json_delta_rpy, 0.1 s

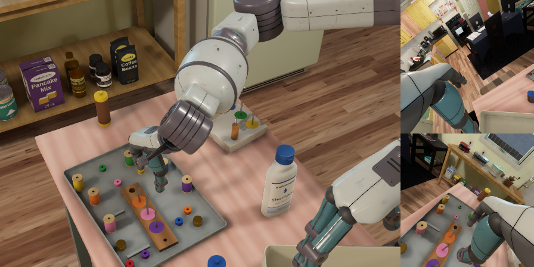R 759 -360 993, 0 1 -100, 14 -99 0, 40, tips 21 16 153, 21 100 155, 8 54 93. L 686 157 1332, 0 0 -100, -100 0 0, 119, tips 22 14 152, 30 -130 154, 6 -130 154. Base. Camera 1052 411 1886, -35 -64 -68, -88 47 2

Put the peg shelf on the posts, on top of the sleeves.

{"right": {"position": {"x": 5.3, "y": 1.8, "z": -5.1}, "rotation": {"roll": 0.1, "pitch": -0.1, "yaw": -1.0}}}
